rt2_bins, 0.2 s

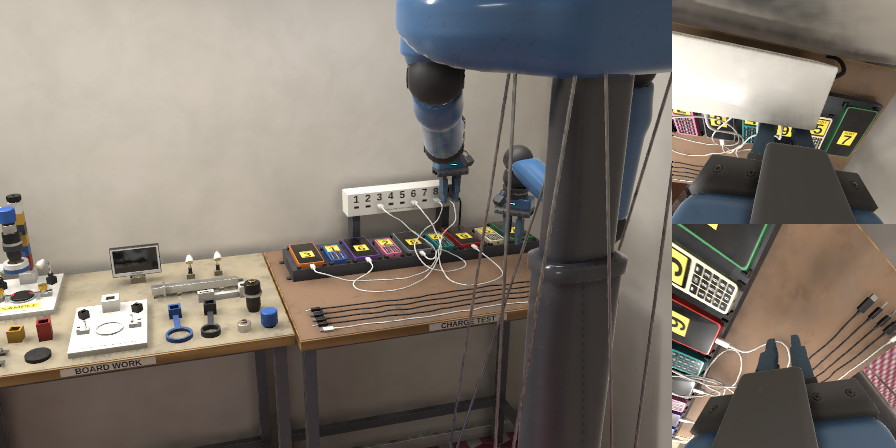R 405 -151 906, 0 1 -100, -71 -70 -1, 21. L 634 -62 964, 0 0 -100, -1 -100 0, 26. Base. Camera -1218 745 1608, 91 -23 -34, -25 -97 -3

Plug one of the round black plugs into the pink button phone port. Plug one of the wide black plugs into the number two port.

0 128 128 128 128 128 128 199 128 128 128 128 128 128 185 128 128 128
